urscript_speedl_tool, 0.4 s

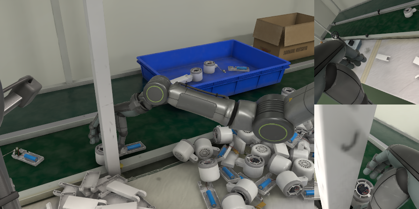R -175 563 755, -29 92 -26, -86 -14 48, 70, tips 16 10 148, 25 97 150, 5 98 149, -15 98 145, -33 101 130. L -247 299 211, 0 100 0, 94 0 -33, 114, tips 18 13 147, 25 -124 148, 5 -125 149, -15 -125 145, -33 -123 122. Camera 630, -1 49 87, 100 2 0

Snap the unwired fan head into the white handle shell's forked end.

speedl(in_tool([-0.007, 0.027, -0.141, 0.00, 0.00, 0.00]), a=5) # right
rq_move(90) # right
set_thumb([0.001, -0.003, 0.000]) # right
set_index([0.000, 0.008, 0.000]) # right
set_middle([0.000, 0.008, 0.000]) # right
set_ring([0.000, 0.008, 0.000]) # right
set_little([0.000, 0.008, 0.000]) # right
speedl(in_tool([0.000, 0.000, 0.000, 0.00, 0.00, 0.00]), a=5) # left
rq_move(0) # left
set_thumb([0.000, 0.000, 0.000]) # left
set_index([0.000, 0.000, 0.000]) # left
set_middle([0.000, 0.000, 0.000]) # left
set_ring([0.000, 0.000, 0.000]) # left
set_little([0.000, 0.000, 0.000]) # left
